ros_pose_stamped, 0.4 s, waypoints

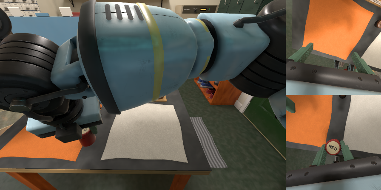R 453 127 917, 33 8 -94, 24 -97 0, 39. L 540 272 953, 0 0 -100, 0 -100 0, 110. Base. Camera 245 -7 1177, 81 -7 -59, -9 -100 0
right_pose: {position: {x: 0.4535, y: 0.1266, z: 0.9169}, orientation: {x: -0.978, y: -0.117, z: -0.173, w: 0.019}}
right_gripper: {position: 0.0385}
left_pose: {position: {x: 0.5404, y: 0.2716, z: 0.9527}, orientation: {x: 1.000, y: 0.001, z: 0.000, w: 0.001}}
left_gripper: {position: 0.1100}
base: {forward: 0.0000, left: 0.0000, turn_left: 0.000}

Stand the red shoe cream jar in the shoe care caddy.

right_pose: {position: {x: 0.5060, y: 0.0837, z: 0.9516}, orientation: {x: -0.978, y: -0.117, z: -0.169, w: 0.020}}
right_gripper: {position: 0.0289}
left_pose: {position: {x: 0.5406, y: 0.2716, z: 0.9525}, orientation: {x: 1.000, y: 0.001, z: 0.000, w: 0.000}}
